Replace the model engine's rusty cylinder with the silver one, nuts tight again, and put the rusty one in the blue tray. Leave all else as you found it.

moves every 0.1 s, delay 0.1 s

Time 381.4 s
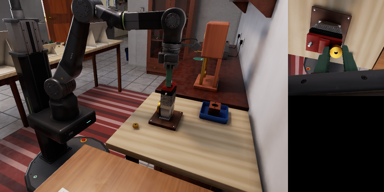C527 R527570411500600500481500402023e444507452

R498502501500554500500
R498502501500555500500
R498502501500555500500
R498502501500555500500
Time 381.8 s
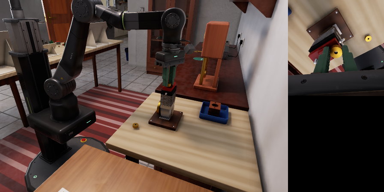C527 R527570411500600500416500445023e444506453

R498502501500555500500
R498502501500555500500
R498501501500555500500
R499501501500554500500
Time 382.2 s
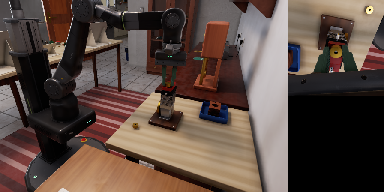C527 R527570411500600499403500522023e444507453

R499501501500554500500
R499501501500555499500
R499501501500555499500
R499501501500554499500
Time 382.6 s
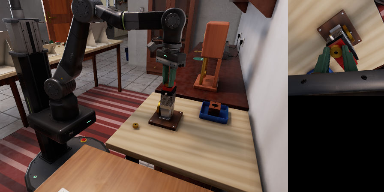C527 R527570411500600500449500586023e444507453

R499501501500550500500
R499501501500532500500
hold
hold
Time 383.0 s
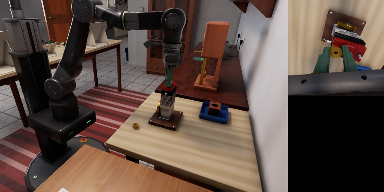C527 R527570411500600500504500600023e444507453

hold
R499501501500500500515
R499501501500500500508
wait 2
R499501500500488500500
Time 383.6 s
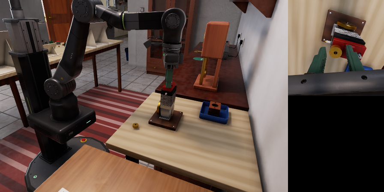C527 R527570412500600500505500600032e444507453

R499501500500467500500
R499500500500452500500
R498500500500448500500
R498500500500447500500
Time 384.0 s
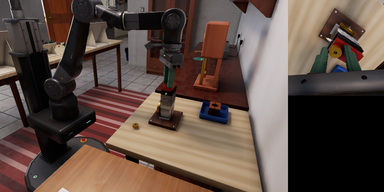C527 R527570412500600500464500593031e444507453

R499500500500447500500
R499500500500447500500
R499500500500447500500
R499500500500447500500
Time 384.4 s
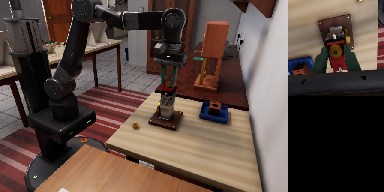C527 R527570412500600499409500541031e444506453

R499500500500447500500
R499500500500447500500
R499500500500447500500
R499500500500447501500
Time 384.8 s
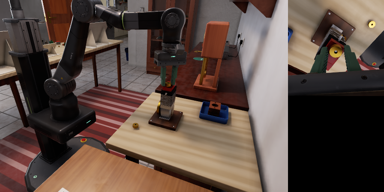C527 R527570411500600500407500464031e443506453

R499500500500447501500
R499501500500447500500
R499500500500447500500
R499500501500447500500
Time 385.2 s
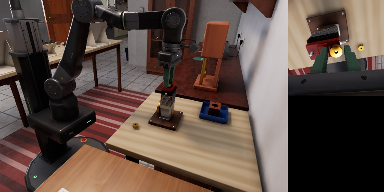C527 R527570411500600500459500409031e444507453

R499500501500447500500
R498500500500447500500
R499500500500447500500
R499500500500447500500
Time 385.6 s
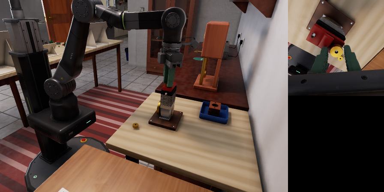C527 R527569412500600500536500407031e444507453

R499501500500447500500
R499500500500447500500
R499500500500447500500
R499500500500447500500
